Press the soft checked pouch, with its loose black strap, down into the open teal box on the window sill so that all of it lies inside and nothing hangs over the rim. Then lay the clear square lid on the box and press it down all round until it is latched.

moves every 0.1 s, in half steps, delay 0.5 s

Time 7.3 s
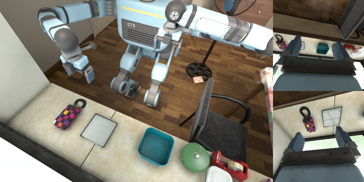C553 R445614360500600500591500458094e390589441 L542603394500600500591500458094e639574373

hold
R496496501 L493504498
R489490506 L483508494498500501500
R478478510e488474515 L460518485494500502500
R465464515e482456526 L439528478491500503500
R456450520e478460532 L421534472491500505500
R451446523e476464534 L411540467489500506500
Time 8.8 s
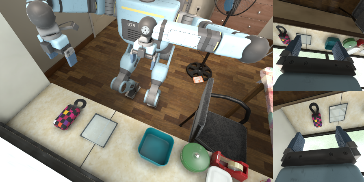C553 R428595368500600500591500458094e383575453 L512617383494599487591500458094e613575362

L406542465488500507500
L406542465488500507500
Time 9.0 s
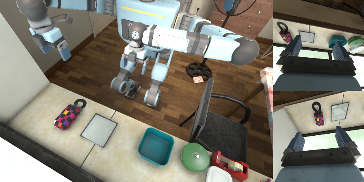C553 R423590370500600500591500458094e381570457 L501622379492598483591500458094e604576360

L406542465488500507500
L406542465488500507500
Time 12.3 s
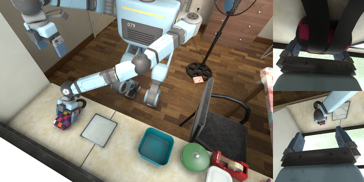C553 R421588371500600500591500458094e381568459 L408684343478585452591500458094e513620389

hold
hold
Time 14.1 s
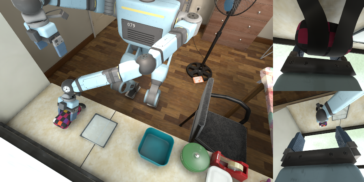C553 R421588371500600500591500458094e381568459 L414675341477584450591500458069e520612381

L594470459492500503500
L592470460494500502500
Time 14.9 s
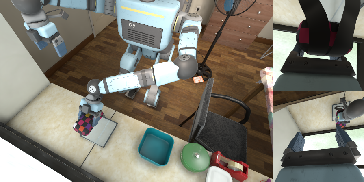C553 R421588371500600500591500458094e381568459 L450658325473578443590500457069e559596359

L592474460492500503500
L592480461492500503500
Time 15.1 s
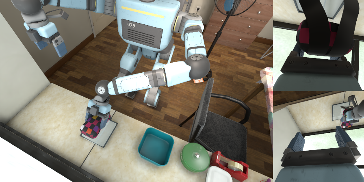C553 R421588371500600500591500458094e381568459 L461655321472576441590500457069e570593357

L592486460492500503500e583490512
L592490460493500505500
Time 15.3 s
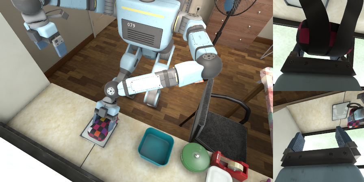C553 R421588371500600500591500458094e381568459 L471651316471574439590500457069e580591356

L592494460493500505500
L592498461492500503500
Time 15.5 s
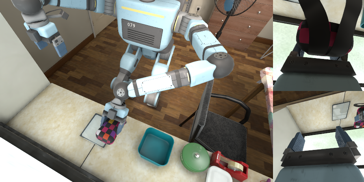C553 R421588371500600500591500458094e381568459 L481648312470572438590500457069e590589356

L589498463492500503500
L575498468492500503500
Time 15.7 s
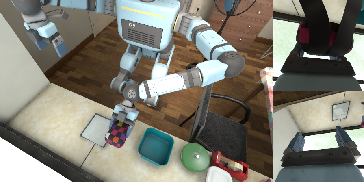C553 R421588371500600500591500458094e381568459 L491646308469570436590500457069e600589357

L564498472494500502500
L544498480496500501500
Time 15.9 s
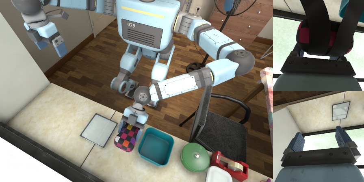C553 R421588371500600500591500458094e381568459 L501644303468568434590500457069e610588359

L527498488
L511500496
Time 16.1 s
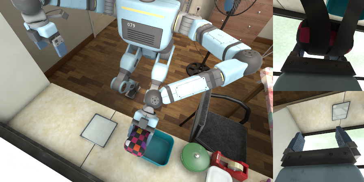C553 R421588371500600500591500458094e381568459 L512644299467566432590500457069e619589361

L504500499
hold
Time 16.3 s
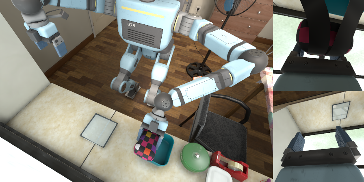C553 R421588371500600500591500458094e381568459 L520644295466563430590500457069e626590363

hold
hold
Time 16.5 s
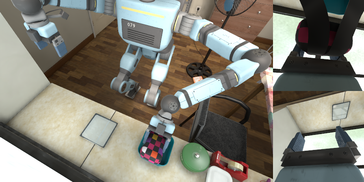C553 R421588371500600500591500458094e381568459 L526644293466562429590500457069e630591365

hold
hold
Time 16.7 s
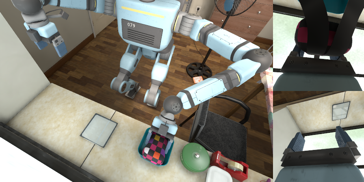C553 R421588371500600500591500458094e381568459 L527644292466562429590500457069e631591365

hold
hold
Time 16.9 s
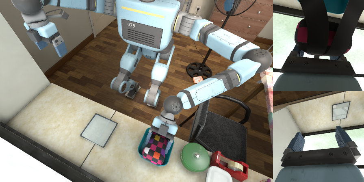C553 R421588371500600500591500458094e381568459 L527644292466562429590500457069e631591365

hold
hold
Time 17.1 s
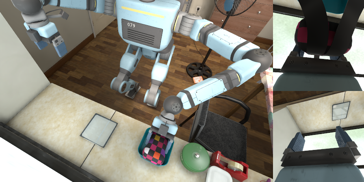C553 R421588371500600500591500458094e381568459 L527644292466562429590500457069e631591365

hold
hold
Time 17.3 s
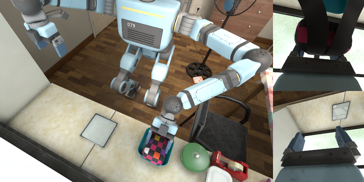C553 R421588371500600500591500458094e381568459 L527644292466562429590500457069e631591365

hold
hold
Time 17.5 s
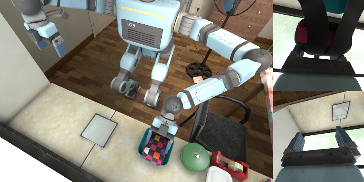C553 R421588371500600500591500458094e381568459 L527644292466562429590500457069e631591365

L500510500
L500522500e495502498
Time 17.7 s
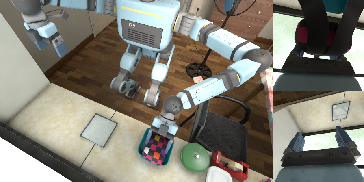C553 R421588371500600500591500458094e381568459 L527644292466562429590500457069e631591365

L500538500
L501548504
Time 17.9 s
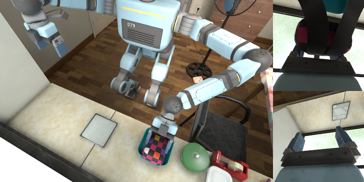C553 R421588371500600500591500458094e381568459 L527644292466562429590500457069e631591365

L503556509502500499500
L507556514504500499500
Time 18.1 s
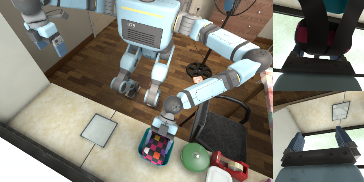C553 R421588371500600500591500458094e381568459 L527644292466562429590500457069e631591365

L510552520506500498500
L511550524509500497500
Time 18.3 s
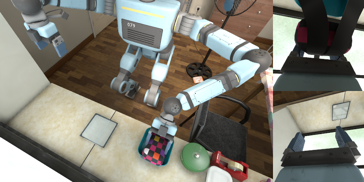C553 R421588371500600500591500458094e381568459 L527647292466562429590500457069e631592365

L510550522514500493500
L510550520518500491500
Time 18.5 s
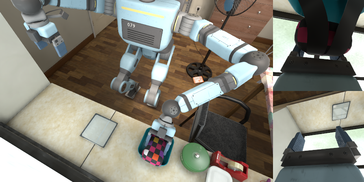C553 R421588371500600500591500458094e381568459 L527653293466562429590500457069e630594365

L507548514520500490500e487496494
L506548511520500490500e478492491
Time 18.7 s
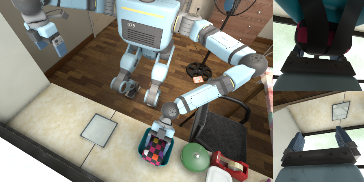C553 R421588371500600500591500458094e381568459 L528659294467563430590500457069e631597364

L503548508520500490500e472500489
L501548504518500491500e475506490
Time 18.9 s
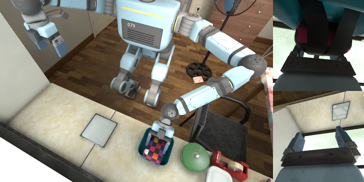C553 R421588371500600500591500458094e381568459 L529664297468567433590500457069e631599364

L501542502514500493500e478506491
L501540502511500494500
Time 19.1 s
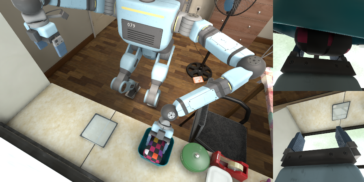C553 R421588371500600500591500458094e381568459 L530670299470572438590500457069e630599364

L500530500508500497500
L500518500504500499525
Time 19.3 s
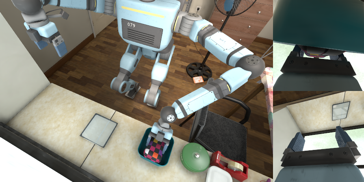C553 R421588372500600500591500458094e381568459 L531675300473578443590500457069e628598363

L501512502
L501510502502500499500
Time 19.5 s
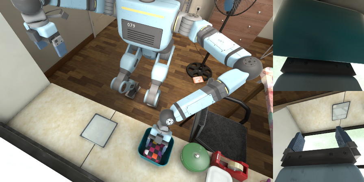C553 R421588371500600500591500458094e381568459 L531680300475582448590500457069e625599362

hold
hold
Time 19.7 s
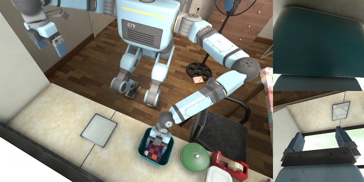C553 R421588371500600500591500458094e381568459 L531684300477584451590500457069e623600361

hold
L499502498
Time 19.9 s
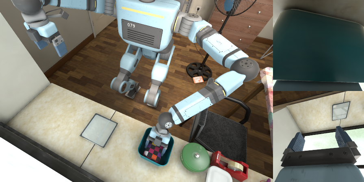C553 R421588372500600500591500458094e381568459 L531685300477584452590500457084e623601361

hold
hold
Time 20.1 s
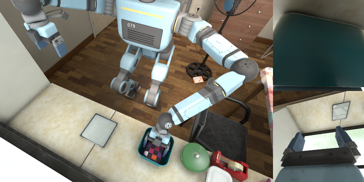C553 R421588371500600500591500458094e381568459 L531685301477585452590500457094e623601361

R501512497 L500492500
R502528493 L503478501
R502552489 L503458503
R505572483 L502440506
R507590478e495534487 L500428506
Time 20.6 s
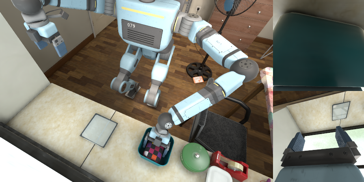C553 R421588371500600500591500458094e381568459 L531685301477585452590500457094e622601361

R507598478 L497426510502500499489
R507600478 L482438515508500497500
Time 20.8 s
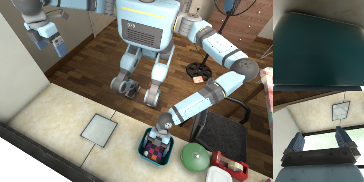C553 R421589371500600500591500458094e381569459 L531685301477585452590500457094e623601361

R506600476 L463454522511500496470
R506600476 L438474529516500492500
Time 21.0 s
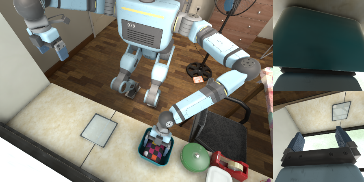C553 R422594370500600500591500458094e380571458 L532681301477585452590500457094e624599362

R508600476 L423492535524500489480
R508600476 L411500537526500490500
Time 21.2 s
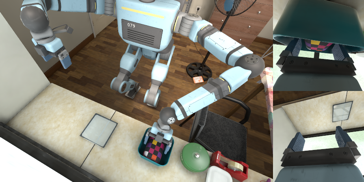C553 R422604368500600500591500458094e380575456 L532673302477585452590500457094e626595363

R506600476e512542481 L412506539526500490482e407498479
R507600478e514540480 L414514538526500488500e402502483
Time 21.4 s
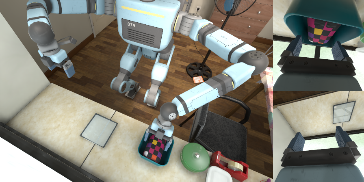C553 R423615365500600500591500458094e380580455 L530666304478586454590500457083e626592363

R507598478 L416522538524500491487e403510487
R507600478 L420538536523500492500e409524491
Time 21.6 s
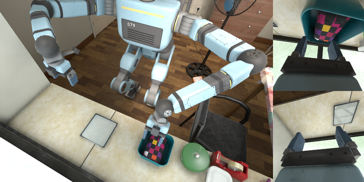C553 R424626363500600500591500458094e380585453 L524662307480589459590501457064e621590361

R506598476 L425550534523500492494
R507590478 L432550529521500492500
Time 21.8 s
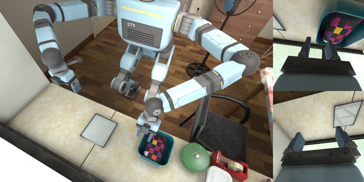C553 R425637360500600500591500458094e381591450 L514662311484593468590501457044e612589359

R506580483 L441546526517500494495
R504558488 L458534520511500496500
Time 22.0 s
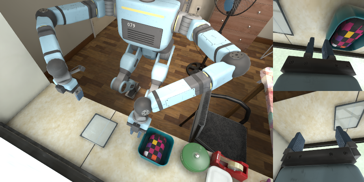C553 R425648357500600500591500458094e383595448 L505663315488597478590502457026e601590357

R503536490 L475522513508500497500
R502516495 L489508506
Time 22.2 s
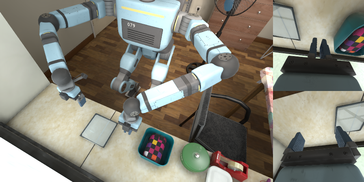C553 R426659355500600500591500458094e385601445 L496667319491599487590502457013e591592356

L496502501
hold
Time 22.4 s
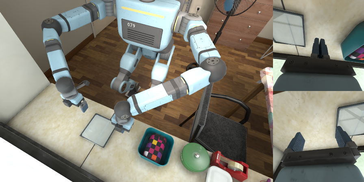C553 R427669352500600500591500458094e387606443 L488673322494600495590503457004e581597356

L500500500
R500500500 L500502500
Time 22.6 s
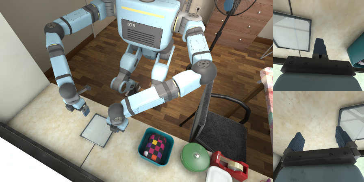C553 R427676351500600500591500458094e389610441 L483677325496600500591503458000e575600356

R500508500 L500508500
R500518500 L500518500
